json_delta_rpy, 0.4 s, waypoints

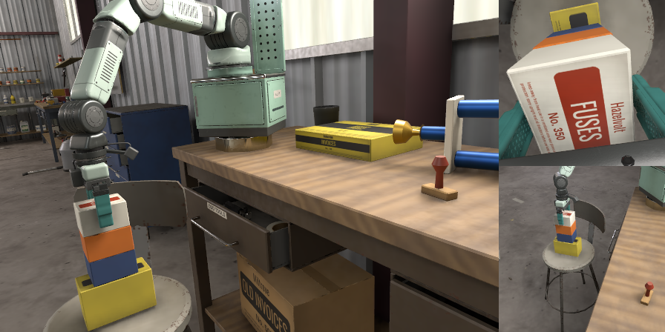R 559 -125 837, 0 0 -100, 59 81 0, 94. Camera 1166 509 1122, -89 -38 -24, -37 92 -8

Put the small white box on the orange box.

{"arm": {"position": {"x": -0.1, "y": 0.1, "z": 74.9}}}
